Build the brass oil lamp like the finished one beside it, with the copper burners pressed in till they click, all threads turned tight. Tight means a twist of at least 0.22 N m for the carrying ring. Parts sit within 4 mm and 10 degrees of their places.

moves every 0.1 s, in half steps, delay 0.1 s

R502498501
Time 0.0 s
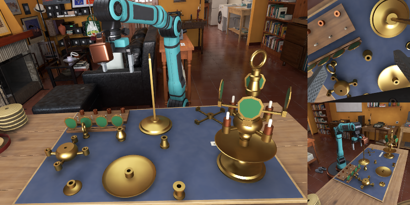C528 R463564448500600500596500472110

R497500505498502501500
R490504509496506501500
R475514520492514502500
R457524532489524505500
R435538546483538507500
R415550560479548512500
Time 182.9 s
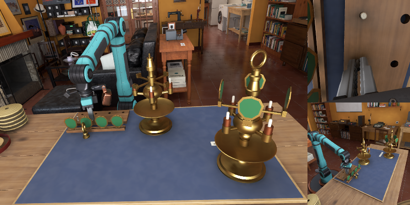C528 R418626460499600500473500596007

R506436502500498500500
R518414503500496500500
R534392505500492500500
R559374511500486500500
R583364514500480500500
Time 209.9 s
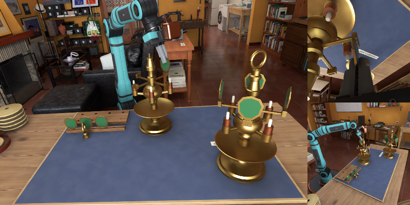C528 R513561459529591470572500569002

hold
hold
R499496501
hold
hold
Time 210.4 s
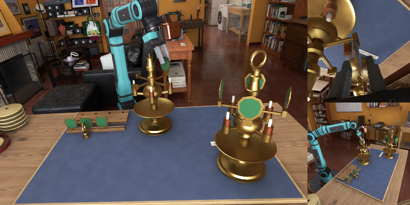C528 R512562459529591470572500569024

hold
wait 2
R499486504
R499470504
R494446503
R486426503501496501500
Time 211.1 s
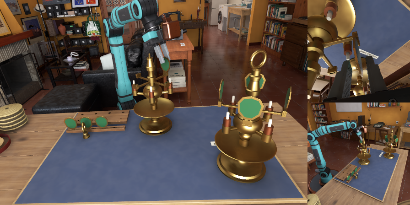C528 R512560459529591470572500569024

R456420502506488506500
R418426501510478510500
R374452499513468516500
R343480495515460519500
R328518489514454522500
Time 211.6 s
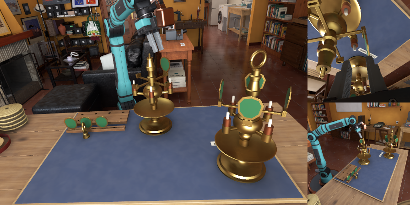C528 R503548458528593475566500575024

R326552480515454522500
R334584472512454521500
R342604467510456520500
R350618464509456520500
R355626463507458521500
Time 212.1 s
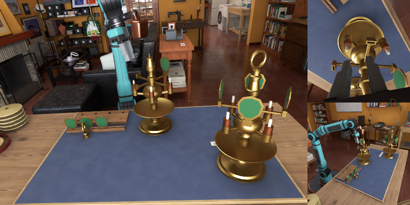C528 R476555455522597489544500590024

R362634460507458523500
R367638460506460523500
R377646461504462524500
R391650462503466524500
R416648471503474520500
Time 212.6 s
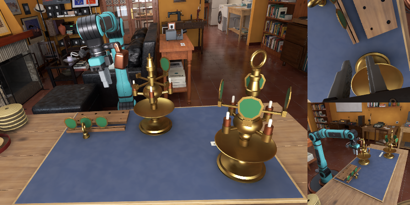C528 R448581446510600498516500599024

R439634481502482516500
R465608489501488510500
R482576495
R492544498
hold
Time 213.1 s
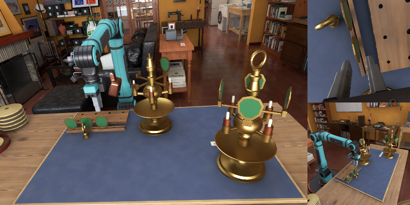C528 R436605442500600501504499600024

R498506502
hold
hold
hold
R500504502
R500514502
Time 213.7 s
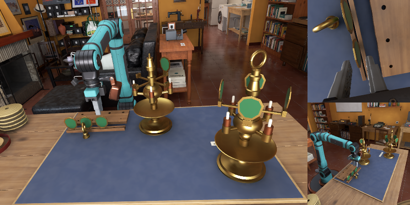C528 R436608442500600500503500600024

R500528504
R500540504
R498542504
R498538502
R498530502
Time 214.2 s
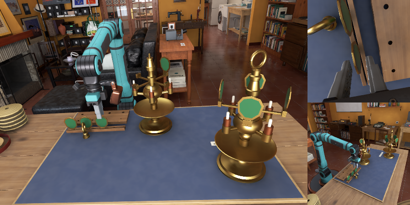C528 R436614442500600500503500600024

R500522502
R500512502
hold
hold
R500500504500502500476
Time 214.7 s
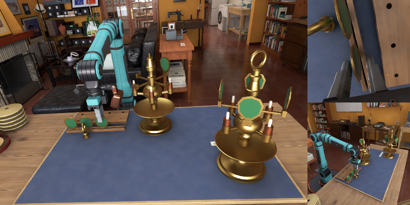C528 R436617442500600500503500600024

hold
hold
R500498502
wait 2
R500486502
R500474502
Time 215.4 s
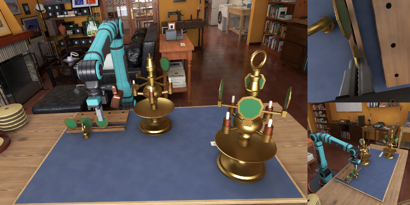C528 R436618442500600500504500600002

R500452502
R502432500498498500500
R514404493498494500500
R527382487500488500500
R545360474500480498500
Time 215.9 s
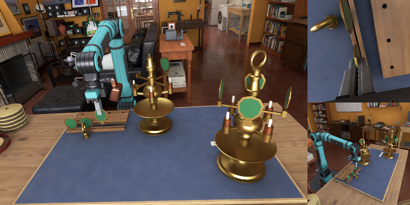C528 R437607441500600500503500600002

R561346465500474498500
R572340458500470498500
R582340455500466498500
R588342453500462500500
R597348451500458500500
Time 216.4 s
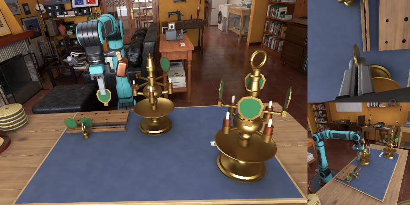C528 R448579434501600500486500599002

R608358452500456502500
R623370456500452502500
R642392470499452502500
R658414486499454502500
R671438502500456500500
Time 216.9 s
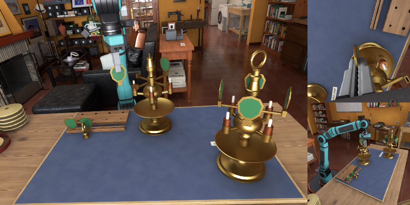C528 R467556426499600500460500592002

R679458514500458500500
R674478522501462498500
R661496524501466498500
R628518521501474498500
R590538515501482498500
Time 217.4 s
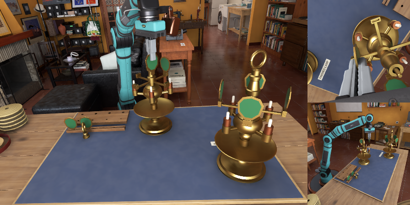C528 R499548428499600500438499578002

R552546510
R524544506500494497500
R509528505
R502514504
hold
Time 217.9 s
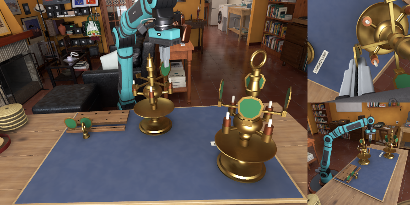C528 R511556429500600500432500573002

hold
hold
hold
R499502504499498501500
R500506506499496501500
R502508507
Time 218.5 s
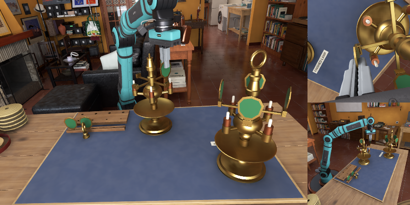C528 R511557429500600500431500572002

R502506504
R501504501
R501504499
R500506500
R499508501
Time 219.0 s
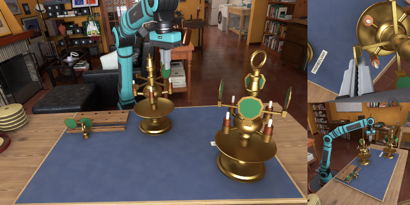C528 R511559430499600500430500572002

R496514501
R496516501
R496512501
hold
hold
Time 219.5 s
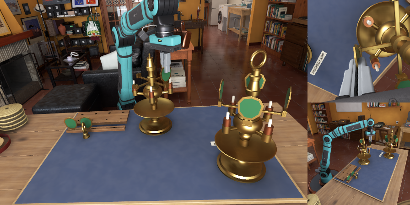C528 R511561429499600500430500572002

hold
R499498501500500500522
hold
hold
hold
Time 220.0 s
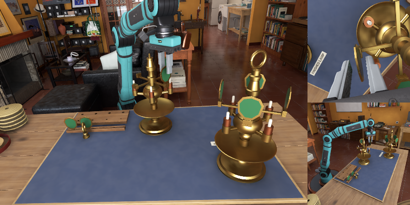C528 R511562429499600500430500572024

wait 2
R499484504
R497470503
R496446504
R487430504500502500500
R460426503500508500500
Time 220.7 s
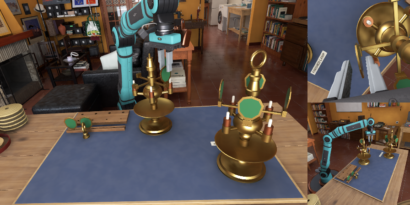C528 R511560429499600500430500572024

R424434504500518500500
R380452504500526500500
R346470505499534499500
R325494508500538500500
R318518512500542500500
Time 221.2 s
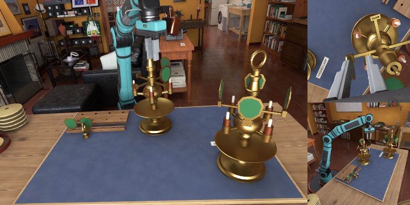C528 R497548429499600500438500579024

R319542517500542500500
R324564521499540502500
R334582527499538502500
R342598532499536502500
R351612534499536502500
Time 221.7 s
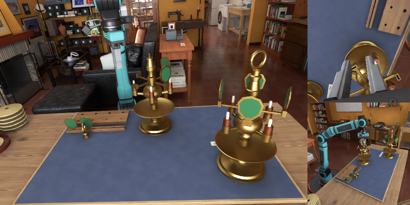C528 R464556432500600500461500592024

R356620536500536500500
R362628536500536500500
R368632535500534500500
R376638534500534502500
R385640533500532502500
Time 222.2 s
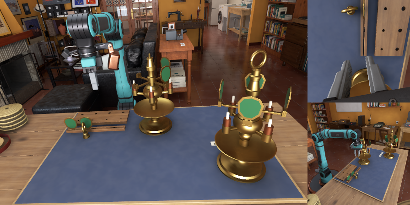C528 R437578437500600500483500599024

R402634527500530502500
R422622523500524500500
R447596516500516500500
R470568512498510500500
R486538508
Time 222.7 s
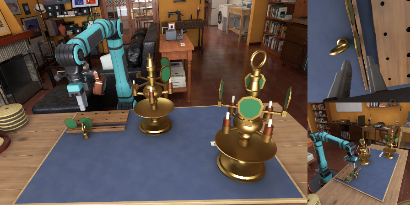C528 R419602442500600501501499600024

hold
R498504502
hold
hold
R500498502
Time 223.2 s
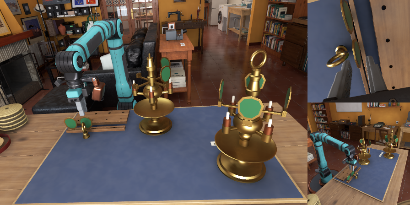C528 R418608442500600500503500600024

hold
hold
R502498502
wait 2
R502506502
R500514502
R500528502
R500538502
R500542502
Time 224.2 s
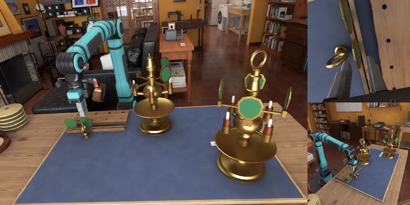C528 R418609442500600500503500600024

R500538502
R500530504
R500522504
R500512502
R500506502
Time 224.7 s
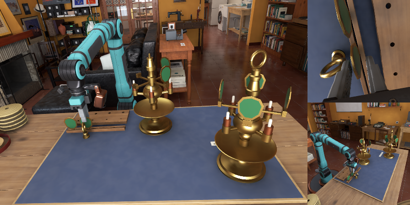C528 R418616443500600500503500600024

hold
R500500502500500500476
hold
hold
hold
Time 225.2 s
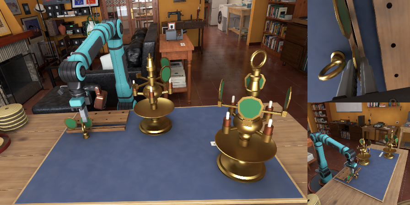C528 R418618443500600500503500600002

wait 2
R500486502
R502472502
R504450502500502500500
R512430506500504500500
R532406509500508498500
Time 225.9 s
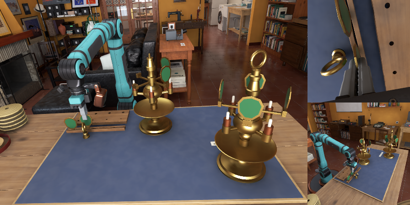C528 R418615443500600500503500600002

R557386516500514498500
R583368516500522496500
R601358514500528496500
R615354504500536498500
R622354494500540498500
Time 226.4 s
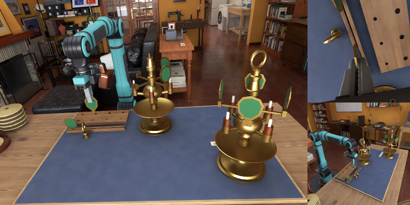C528 R430592445501600500515500599002

R625356482500544500500
R627360473500546500500
R627362463500548500500
R629366458501550502500
R629374456501550502500
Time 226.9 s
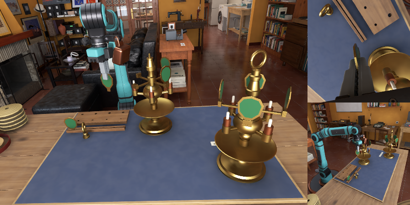C528 R454566440501600500542500591002

R626388456501548502500
R614416460500544500500
R597450465500536500500
R576494471500528500500
R558530479500520500500
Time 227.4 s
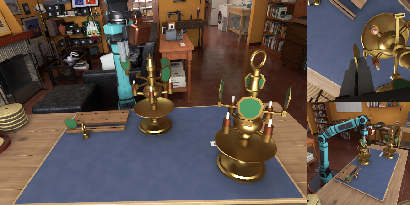C528 R475549432499600500566500575002

R537548488
R520548495
R507534499
hold
hold
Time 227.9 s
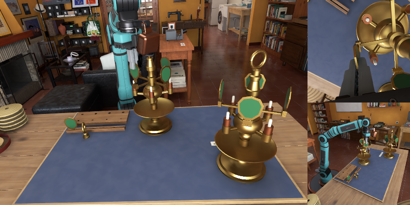C528 R482556430499600500571500570002

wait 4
R497496503
R496496504
hold
hold
R497496503
hold
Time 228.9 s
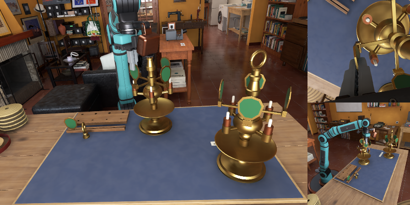C528 R481557430499600500571500570002

hold
R497502503499502499500
R497506506499506499500
R497508506
R497506506
R496504502
R494504500
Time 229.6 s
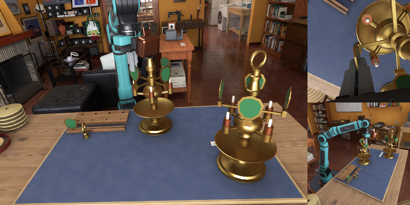C528 R481558430500600500573500568002

R496506502
R499510501
R500514503
R502518504
R500518503
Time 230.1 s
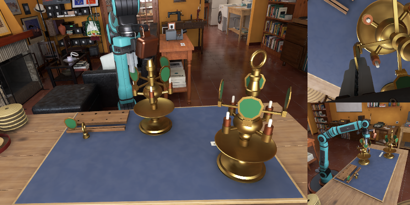C528 R481559430500600499573501568002

R500518503
hold
hold
R500508503
R500500503
R500490503
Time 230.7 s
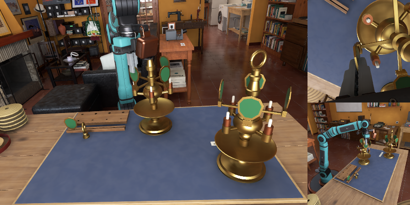C528 R481559430500600499573501568002

R500484503
R499484504
R499486504
hold
hold
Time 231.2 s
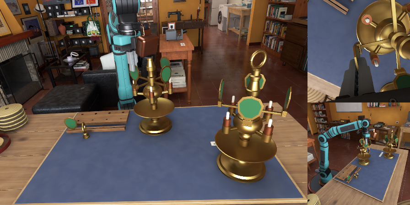C528 R481558430500600500573500568002

hold
hold
R499498504
R499500504499500499500
R500502503
R499504501
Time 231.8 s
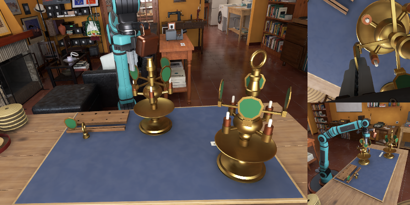C528 R481558430500600500573500568002

R497502500
R496502499
R496504502
R497510503
R499514504
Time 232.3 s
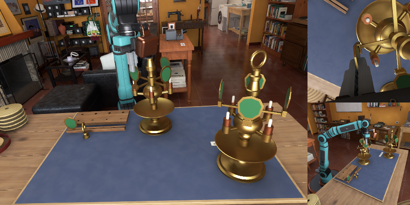C528 R481559430501600499573500568002

R500518506
R502518504
hold
hold
hold
